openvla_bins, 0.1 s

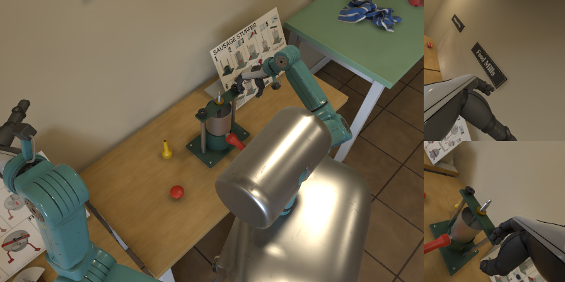R 139 -182 1359, 0 57 82, -91 -35 24, 46, tips 15 15 124, 24 75 125, 6 77 125. L -374 -41 620, -28 -72 63, 95 -32 5, 96, tips 15 12 123, 21 -106 124, 4 -106 125. Base. Camera 2048, 0 -57 -82

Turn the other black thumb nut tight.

121 130 127 128 128 128 126 128 128 128 128 128 128 128 128 128 128 128 128 128 128 128 255 128 128 128 128 128 128 128 128 128 128 128 128
